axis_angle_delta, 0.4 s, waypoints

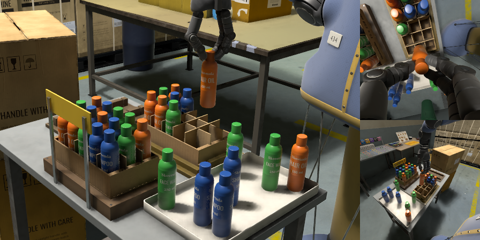R 612 -52 337, -2 2 -100, -100 6 2, 16, tips 0 -20 176, 15 19 178, -15 18 178. Base. Camera 1288 1063 706, -43 -81 -40, -89 46 3

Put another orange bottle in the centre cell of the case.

position: 2.0 -7.8 -2.4; rotation: -0.06 0.02 -1.00 14.5; gripper: 0.1; thumb: 0.0 0.8 -0.3; index: 0.0 -0.7 -0.2; middle: 0.0 -0.7 -0.2
base: 0.0 0.0 0.0
